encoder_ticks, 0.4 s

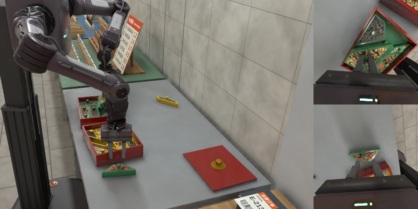R joints 90 72 -122 106 -58 -8 26, 389 -366 87, 1 1 -100, -100 -9 -1, 36. L joints 81 36 -113 128 -71 -23 -45, 279 113 114, 0 -1 -100, -71 -70 1, 14. Torso joints 829. Base. Camera 511 -1357 795, 2 90 -44, 100 0 4
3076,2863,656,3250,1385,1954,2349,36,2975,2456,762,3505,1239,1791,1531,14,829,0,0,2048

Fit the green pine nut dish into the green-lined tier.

3065,2854,655,3238,1397,1955,2347,36,2966,2446,758,3498,1238,1783,1543,0,829,0,0,2048
